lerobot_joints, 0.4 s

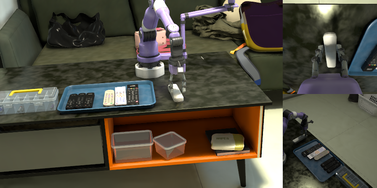R joints -20 34 94 0 53 12, 339 124 45, 0 0 -100, 15 -99 0, 38. Camera 1874 63 675, -92 -6 -39, -3 100 -6
{"j1.pos": -20.2, "j2.pos": 33.7, "j3.pos": 93.7, "j4.pos": 0.1, "j5.pos": 52.7, "j6.pos": 11.7, "grip.pos": 46}

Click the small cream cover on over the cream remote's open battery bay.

{"j1.pos": -20.1, "j2.pos": 33.9, "j3.pos": 93.9, "j4.pos": 0.1, "j5.pos": 52.4, "j6.pos": 11.6, "grip.pos": 0}
